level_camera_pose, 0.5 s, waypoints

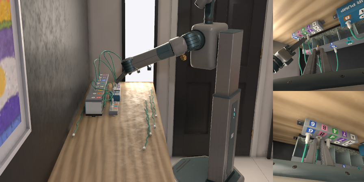R -164 768 2807, -68 71 -19, 27 0 -96, 12. L -80 646 2661, -73 59 33, -41 0 -91, 12. Base. Camera 827, 0 29 96, 100 -1 0
R459692952432571481527500404012 L480661915427559533459500409012 B500500500

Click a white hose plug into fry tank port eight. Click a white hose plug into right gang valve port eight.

R460698952435574481527500404000 L480661915427559534459500409000
